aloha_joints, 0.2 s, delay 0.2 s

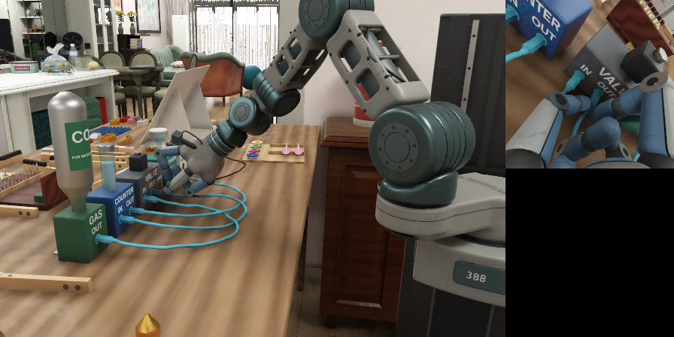R joints 45 77 37 108 -31 -2 56, 44 -642 39, 14 -72 -68, -98 -19 0, 4, tips 0 -12 158, 21 0 125, 0 11 158, 24 0 98. Torso joints 519. Base. Camera 850 -118 380, -89 -35 -29, -37 93 0
[0.790, 1.349, 0.640, 1.879, -0.533, -0.033, 0.979, 0.02, 0.000, -0.012, 0.158, 0.021, 0.000, 0.125, 0.000, 0.011, 0.158, 0.024, 0.000, 0.098, 0.519, 0.000, 0.000, 0.000]

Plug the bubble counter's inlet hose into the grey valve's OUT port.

[0.790, 1.345, 0.643, 1.876, -0.533, -0.034, 0.979, 0.16, 0.000, -0.024, 0.157, 0.021, 0.000, 0.125, 0.000, 0.021, 0.158, 0.024, 0.000, 0.098, 0.519, 0.000, 0.000, 0.000]
